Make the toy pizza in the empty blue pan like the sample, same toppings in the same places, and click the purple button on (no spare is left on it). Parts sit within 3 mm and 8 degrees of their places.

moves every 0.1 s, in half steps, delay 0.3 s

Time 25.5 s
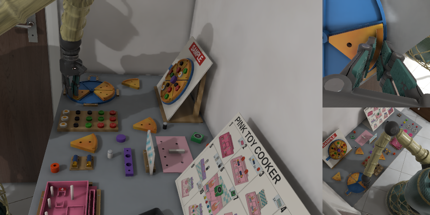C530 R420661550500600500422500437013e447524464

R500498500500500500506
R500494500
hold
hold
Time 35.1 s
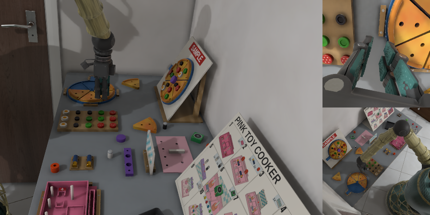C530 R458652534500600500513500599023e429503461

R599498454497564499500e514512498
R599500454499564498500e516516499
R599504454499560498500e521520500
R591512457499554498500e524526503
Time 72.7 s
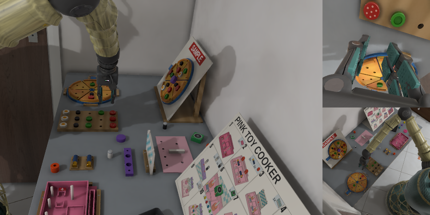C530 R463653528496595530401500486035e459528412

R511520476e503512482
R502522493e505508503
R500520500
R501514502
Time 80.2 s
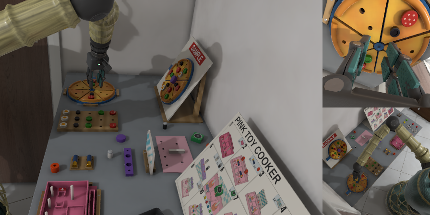C530 R444652560486596522415499447033e461538445

R528504401501454502500e520540404
R527506406501458504500e513538410
R523510413499464504500e509536422
R518514431499474504500
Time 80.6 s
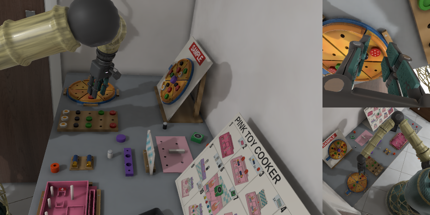C530 R450652538478596517440500420033e468546422

R514516452501482502500
R507520475500490500500
R500524494
R500520500
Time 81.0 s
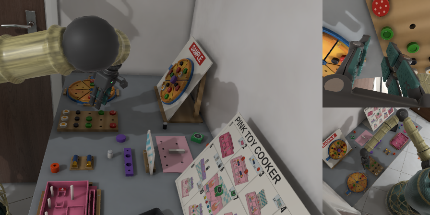C530 R455655521473595512460500408033e470553404

R500514500
hold
hold
hold
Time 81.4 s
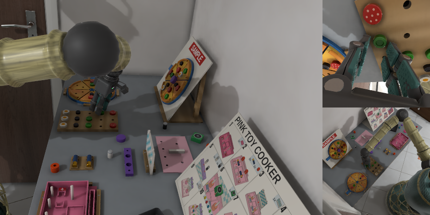C530 R455659519472595511463500407033e471556402

hold
R500500500500500500485
hold
hold
hold
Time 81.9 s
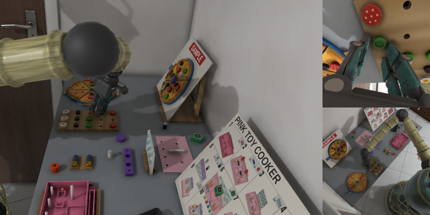C530 R455660519473596511463500407033e471556402

R498496501
R498480501500500500494
R500464506
R499460530e498488520
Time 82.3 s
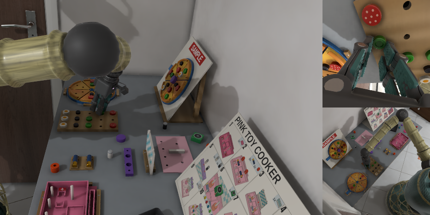C530 R455660519473596511463500407023e471556402

R497466558e502492547
R498480580e505494574
R497492591e504498585
R496500594e501504590
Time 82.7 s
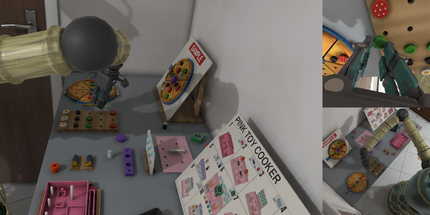C530 R455652523473596511463500407022e470553403

R496502594e500508586
R495504585e498510580
R499506576e497512570
R499508557
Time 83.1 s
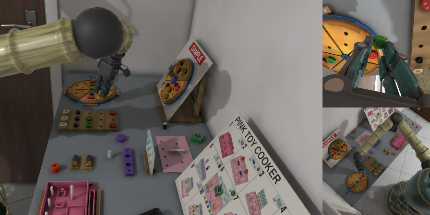C530 R454651543472595510463499407022e471553422

R499508538
R500504519
hold
hold
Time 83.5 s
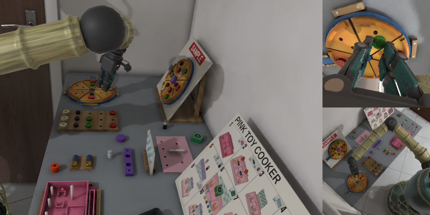C530 R454652558472595511463499407022e470556438

hold
R502510499
R503518497
R503518497
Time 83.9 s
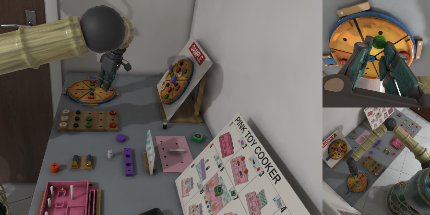C530 R454652559472595511463500407022e470556440

R500514500
R498512501
R498512501
R500510500
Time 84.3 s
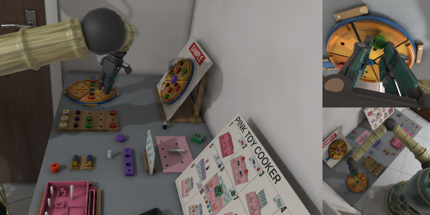C530 R455656559472595511463500407022e470557440

R500508500
R500504500
hold
hold
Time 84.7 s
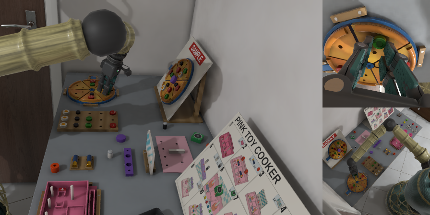C530 R455658559472595511463500407022e471558441

R500500500500500500510
R500498500500500500505
hold
hold
hold
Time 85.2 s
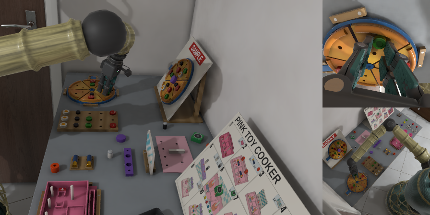C530 R455659559472595511463500407029e471559441

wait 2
R494482495
R488466483500500500507e498482475
R473468454e500478452
R459482425e500474433
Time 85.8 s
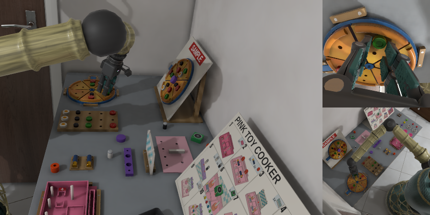C530 R455658559472595511463500407028e471559441

R453492410e499474423
R448496407e498478421
R447500406e496482422
R448500407e493484425
